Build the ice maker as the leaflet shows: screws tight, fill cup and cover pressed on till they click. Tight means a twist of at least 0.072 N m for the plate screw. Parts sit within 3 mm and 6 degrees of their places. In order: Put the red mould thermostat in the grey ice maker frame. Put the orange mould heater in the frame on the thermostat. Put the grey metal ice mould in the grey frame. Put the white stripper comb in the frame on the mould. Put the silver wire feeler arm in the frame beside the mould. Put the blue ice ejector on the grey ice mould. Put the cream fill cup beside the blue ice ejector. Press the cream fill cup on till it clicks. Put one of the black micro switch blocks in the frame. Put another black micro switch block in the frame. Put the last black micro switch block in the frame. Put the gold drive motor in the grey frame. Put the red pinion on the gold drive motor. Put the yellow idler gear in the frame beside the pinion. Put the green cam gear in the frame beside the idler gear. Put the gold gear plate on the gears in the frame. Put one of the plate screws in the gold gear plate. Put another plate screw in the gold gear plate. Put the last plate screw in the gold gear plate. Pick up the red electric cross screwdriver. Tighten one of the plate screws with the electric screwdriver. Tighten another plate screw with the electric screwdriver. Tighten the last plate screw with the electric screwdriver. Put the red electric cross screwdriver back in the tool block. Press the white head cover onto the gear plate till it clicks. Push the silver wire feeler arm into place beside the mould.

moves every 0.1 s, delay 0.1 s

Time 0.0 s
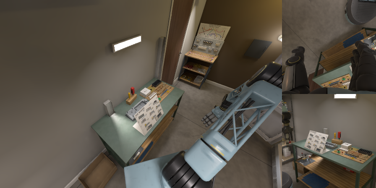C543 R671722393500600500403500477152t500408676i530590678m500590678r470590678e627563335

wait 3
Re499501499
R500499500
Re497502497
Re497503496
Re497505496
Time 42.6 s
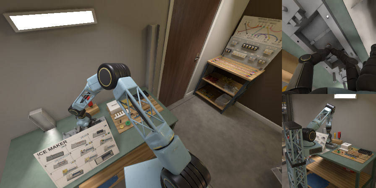C543 R386718372499600500486500401000t500491674i530625656m500515678r470625656e469570355

R502484502i500460522r500460522
R506472507500499500500i500462517r500462517
R512465515500498499500i500478505r500478505
R523465530499496500500i500486501r500486501
R531471541499494500500i500489500r500488500
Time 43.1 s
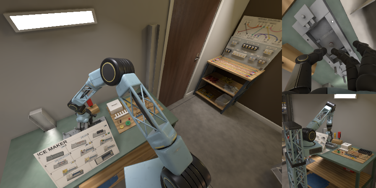C543 R389707376500600500488500401012t500481676i530581678m500517678r470581678e474564354

R536481547499493500500i500489500r500489500
R533489543499492499500i500489500r500489500
R526495534499493500500i500488500r500489500
R519498526500495500500i500488500r500489500
R515500519500497500500i500488500r500488500
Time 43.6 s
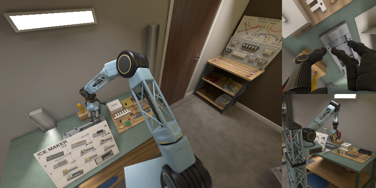C543 R405699397499600498501498400013t500481676i530564678m500517678r470564678e490561363

R514500517500497499500i500489500r500488500
R520501523500495500500i500489500r500488500
R528500531500492500500i500488500r500488500
R540500540500490500500i500488500r500488500
R547500543499488500500i500488500r500488500
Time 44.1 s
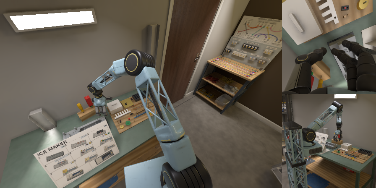C543 R415700409500600498510498401013t500481676i530547678m500517678r470546678e498562368

R553500543499488500500i500488500r500488500
R556499540499488500500i500488500r500488500
R556500535500488499500i500488500r500488500
R553500530500489499500i500488500r500488500
R544500522499491500500i500488500r500488500
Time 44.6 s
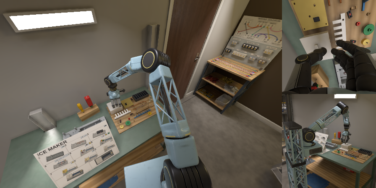C543 R444700430501600497533497406013t500481676i530527678m500517678r470527678e521565377

R535500516499493500500t500501500i500497500r500497500
R525500510500495500500t500504499m500498500
R519500508500497499500t500501500i500499500m500501500r500499500
R524500509500496499500i500495500m500501500r500495500
R533503512500495500500t500498500i500495500m500501500r500495500
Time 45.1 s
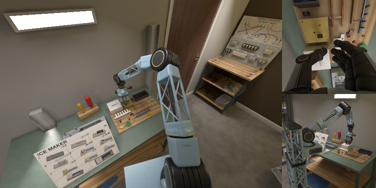C543 R457699436501600496541496409010t500482676i530523678m500516678r470522678e530565378

R544507517500494500500i500495500r500495500
R550512519500493500500t500499500
R547519518500493499500
R539525514500495499500
R525527509500497500500
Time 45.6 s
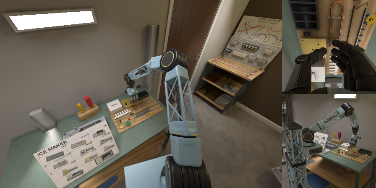C543 R479706444502600496551496414013t500481676i530517678m500517678r470517678e542567380

R514527505
R506522503
R502517501
R500510500
R500506499
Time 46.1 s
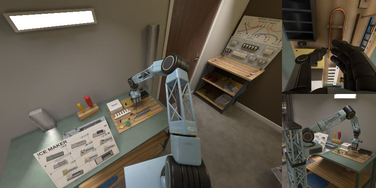C543 R485717446502600496552496415013t500481676i530517678m500517678r470517678e546575384

R500503500
hold
hold
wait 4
R501505499
R501510499499500500500
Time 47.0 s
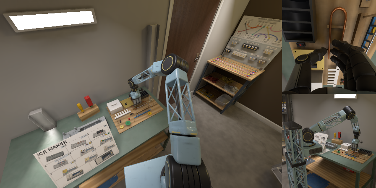C543 R484718446502600496552496415013t500481676i530517678m500517678r470517678e545575385

R501513499
R500512500
R500508499
R500505499
hold
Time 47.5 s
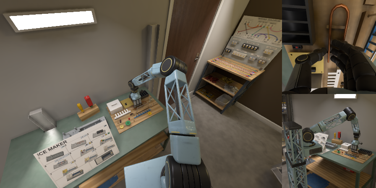C543 R485723446502600495552495415013t500481676i530517678m500517678r470517678e545579386

hold
R500500500
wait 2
Rt500503500i500497500m500497500r500497500
Rt500505500i500495500m500495500r500495500
hold
Rt500505500i500495500m500495500r500495500
